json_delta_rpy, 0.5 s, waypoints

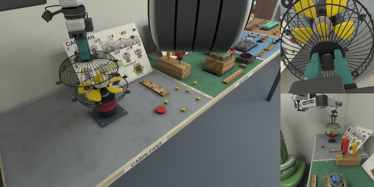R 756 13 290, 1 0 -100, -87 50 -1, 25. Base. Camera 175 215 531, 65 -48 -59, -63 -78 -7

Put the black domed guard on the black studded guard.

{"arm": {"position": {"x": -6.4, "y": -28.6, "z": -22.1}, "rotation": {"roll": -0.1, "pitch": 0.3, "yaw": 0.0}, "grip": 0.13}}
